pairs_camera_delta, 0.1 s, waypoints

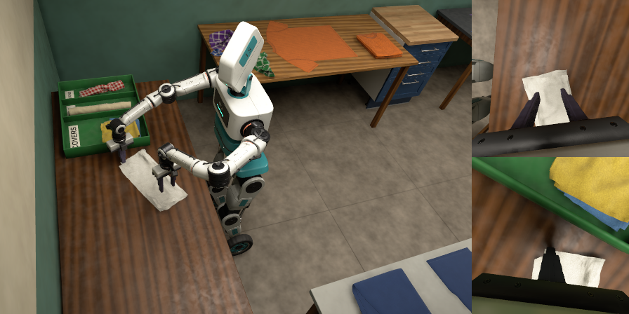R -613 18 2022, -12 65 75, 77 -42 49, 0. L -336 144 1818, -13 65 74, -77 41 -50, 54. Base. Camera 1606, 12 -66 -74

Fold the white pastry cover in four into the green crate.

R: position x=-2 y=+8 z=-6 rotation rx=+0.0 ry=+0.2 rz=+0.0 grip=+7 | L: position x=+0 y=+0 z=+0 | base forward=+0 left=+0 turn_left=+0.0
